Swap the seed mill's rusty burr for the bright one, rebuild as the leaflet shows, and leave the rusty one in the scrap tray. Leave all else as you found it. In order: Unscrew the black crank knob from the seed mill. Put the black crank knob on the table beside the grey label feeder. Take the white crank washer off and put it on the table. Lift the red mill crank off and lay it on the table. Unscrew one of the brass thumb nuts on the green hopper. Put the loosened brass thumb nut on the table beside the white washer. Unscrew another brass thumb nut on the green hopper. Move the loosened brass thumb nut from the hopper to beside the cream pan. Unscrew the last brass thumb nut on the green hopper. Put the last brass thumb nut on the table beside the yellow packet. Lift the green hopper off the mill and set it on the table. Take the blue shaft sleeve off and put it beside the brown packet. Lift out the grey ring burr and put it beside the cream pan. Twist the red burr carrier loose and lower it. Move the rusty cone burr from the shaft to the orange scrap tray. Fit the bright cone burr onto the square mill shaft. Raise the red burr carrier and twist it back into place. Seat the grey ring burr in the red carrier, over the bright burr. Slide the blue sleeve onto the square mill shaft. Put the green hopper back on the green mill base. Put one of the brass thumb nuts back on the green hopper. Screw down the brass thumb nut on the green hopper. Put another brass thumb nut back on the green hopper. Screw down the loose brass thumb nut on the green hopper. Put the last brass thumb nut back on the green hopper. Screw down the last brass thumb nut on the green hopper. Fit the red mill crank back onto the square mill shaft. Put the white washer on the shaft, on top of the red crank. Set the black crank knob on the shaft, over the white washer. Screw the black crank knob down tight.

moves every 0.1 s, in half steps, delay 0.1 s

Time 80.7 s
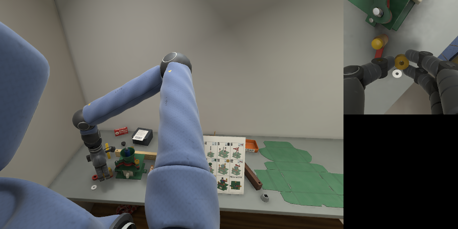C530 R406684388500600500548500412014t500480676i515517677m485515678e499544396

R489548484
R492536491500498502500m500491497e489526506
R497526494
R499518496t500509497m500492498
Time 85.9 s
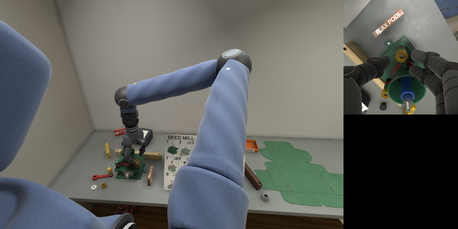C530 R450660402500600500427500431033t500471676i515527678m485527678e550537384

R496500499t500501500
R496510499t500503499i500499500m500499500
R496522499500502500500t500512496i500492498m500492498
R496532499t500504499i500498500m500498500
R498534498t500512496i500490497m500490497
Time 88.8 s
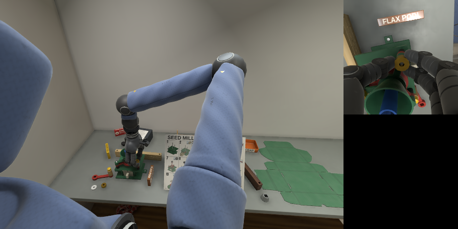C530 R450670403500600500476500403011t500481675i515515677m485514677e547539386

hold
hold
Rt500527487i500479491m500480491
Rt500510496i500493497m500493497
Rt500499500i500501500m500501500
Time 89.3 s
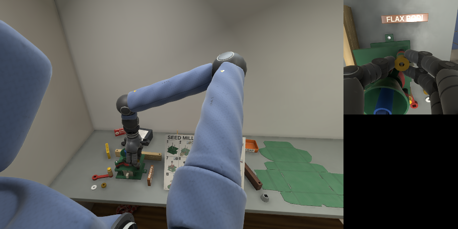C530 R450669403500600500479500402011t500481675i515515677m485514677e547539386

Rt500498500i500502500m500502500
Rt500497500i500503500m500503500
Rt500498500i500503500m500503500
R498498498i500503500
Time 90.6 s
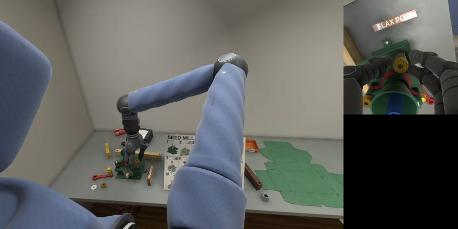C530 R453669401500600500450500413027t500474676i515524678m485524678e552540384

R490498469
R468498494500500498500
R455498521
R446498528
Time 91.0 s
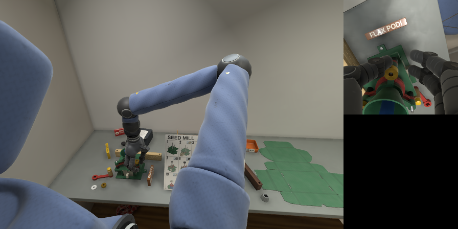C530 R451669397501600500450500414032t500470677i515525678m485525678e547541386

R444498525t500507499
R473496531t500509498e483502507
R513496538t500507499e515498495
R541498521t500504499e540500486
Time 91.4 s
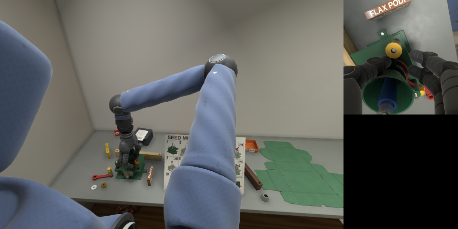C530 R444669405501600500450500413028t500474677i515525678m485525678e543541388

R549498491t500499500
R549498477
R535498471i500492498
R512500457i500496499
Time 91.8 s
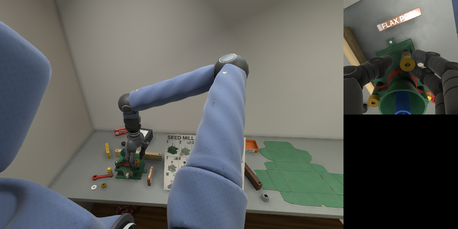C530 R453669403499600500450500413032t500474676i515526678m485531679e552541384

R485500452i500499500m500493499
R465498478
R456496512m500499500e460500516
R446496526e454500517
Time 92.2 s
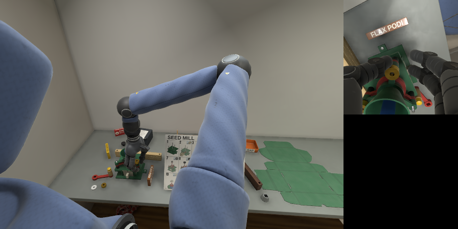C530 R451669397501600500450501414032t500470677i515524678m485524678e547540386

R444498525t500507499m500501500e454502517
R473498532t500509498
R514496540t500507499
R543498520t500504499
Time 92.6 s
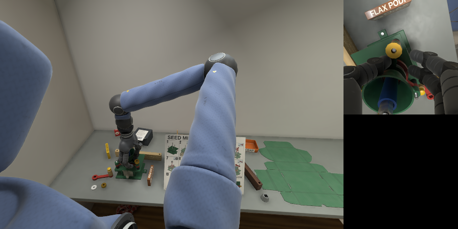C530 R444669405501600500450500413028t500474677i515525678m485525678e543540388

R549498491t500499500
R547498477
R533498469i500492498
R512500455i500497499m500495499
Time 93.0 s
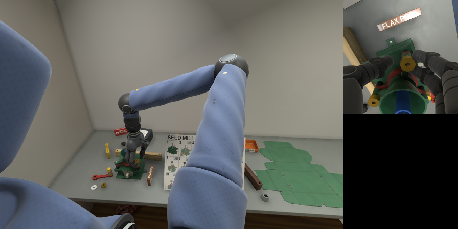C530 R453669403499600500450500413032t500474676i515526679m485531679e552541385

R487500452m500493499e492496501
R466498480m500497499
R454496513i500501500m500499500
R446498524t500501500
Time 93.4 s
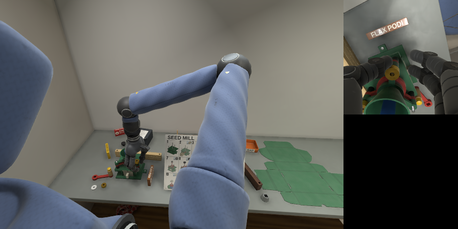C530 R451669397501600500450501414032t500469677i515524678m485524678e547540386

R445498523t500507498m500501500
R475498531t500509498
R514496540t500507499e513500495
R541496521t500503500
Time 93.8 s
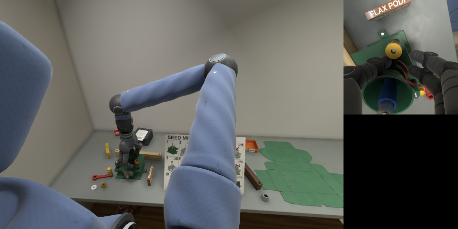C530 R444669405501600500450500413029t500474676i515525678m485525678e543540388

R549498491t500499500
R547498477i500494499
R536498475i500492498
R521500482i500497499m500495499
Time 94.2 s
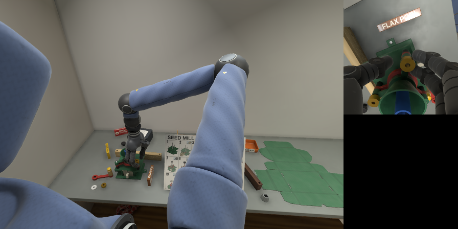C530 R453669403499600500450500413032t500474676i515526678m485531679e552540384

Ri500499500m500492499
Rm500491498
Rm500490498
R497498494m500489497
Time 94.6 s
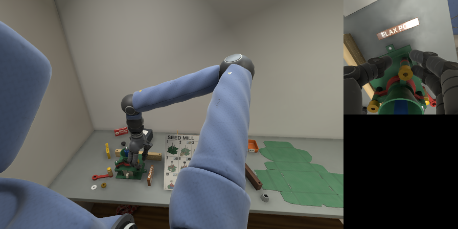C530 R455669402500600500450500413031t500474676i515525678m485531679e553540384

R489498474m500488497
R478498457m500489497e487500507
R466496480i500501500m500497499e474498511
R458496512m500503501e464502515
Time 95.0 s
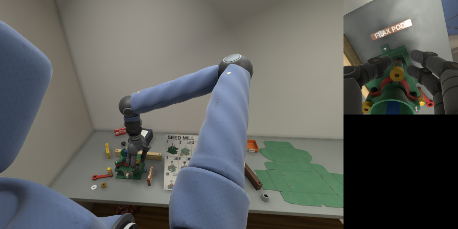C530 R452669396500600500450500413026t500473676i515525678m485520676e549540385

R446498525t500502500m500505502e457506518
R444498525t500507499e454504517
R473498531t500510498m500503501
R514496540
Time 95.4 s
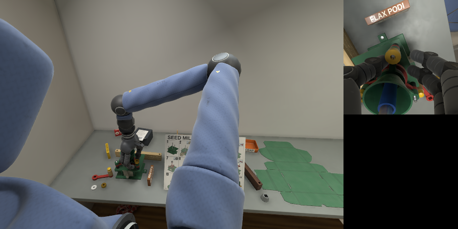C530 R443669402501600500450500413030t500471677i515525678m485524678e541540388

R541496521
R551500492t500499500
R547500477i500495499
R533498469i500492499
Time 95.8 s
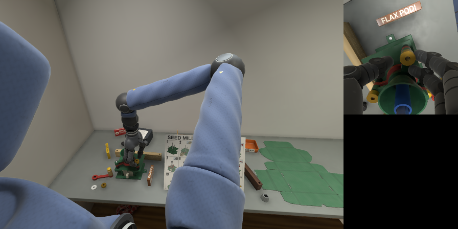C530 R452669405500600500450500413031t500475676i515530679m485528679e550540385

R510498455m500495499e515496493
R485498452i500499500m500493499e490494502
R466498480m500497499
R456498512
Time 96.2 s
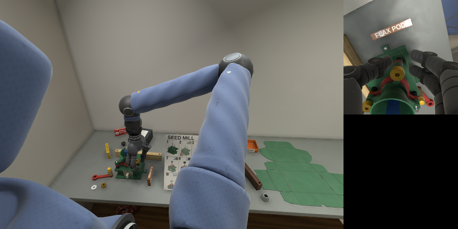C530 R452669397500600500450500413028t500474676i515524678m485525678e549539385

R446498525t500501500
R443500523t500507499m500501500
R475498531t500509499
R514496540t500507499
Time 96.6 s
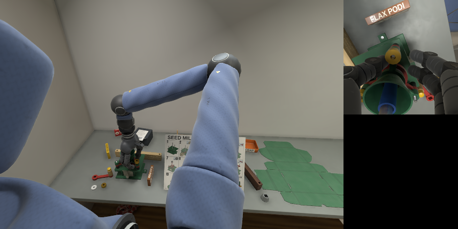C530 R443669402501600500450500413030t500472677i515525678m485525678e541541388

R540496519t500503499e540498486
R549498491t500499500e547494481
R547498477
R533498469i500492498
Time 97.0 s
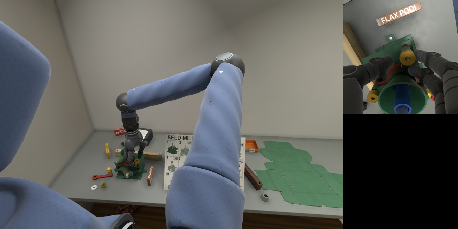C530 R451669405500600500450500413031t500475676i515529679m485527678e550540385

R512500455i500497499m500495499
R487500452m500493499
R466498480m500497500
R456498512i500501500m500499500
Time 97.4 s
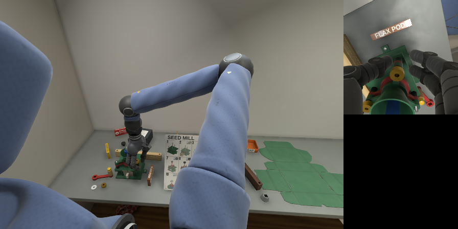C530 R453669396500600500450500413028t500474677i515524678m485525678e549540385

R446498525e455502519
R444498525t500507498e454502517
R473498532t500509498e483504507
R514496540t500506498
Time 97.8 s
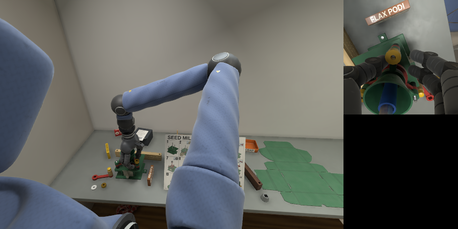C530 R443669402500600500450500413030t500472677i515525678m485525678e541540388

R541496521
R549498491t500499500
R547498477i500495500
R533498471i500492499
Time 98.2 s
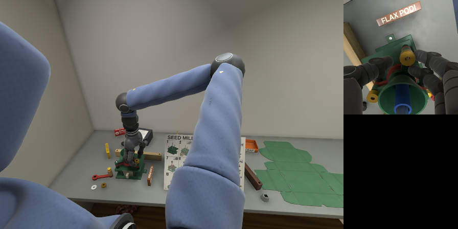C530 R451668405500600500450500413031t500475676i515530679m485527679e550540385

R512500455i500496500e515496493
R486500450i500499499m500493498e490494502
R465498478m500497499
R456498514i500501500m500499500
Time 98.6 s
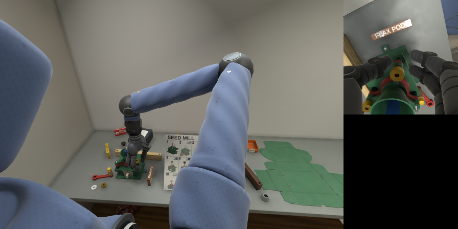C530 R453669396500600500450500413028t500474676i515524678m485525678e549539385

R446498526
R441498521t500507499
R461498507t500509498
Rt500507499
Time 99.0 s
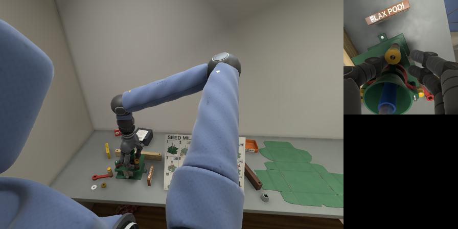C530 R443669402501600500450500414032t500471677i515525678m485525678e540540388

Rt500506499
R493496497t500507499
R494496501
R506496521
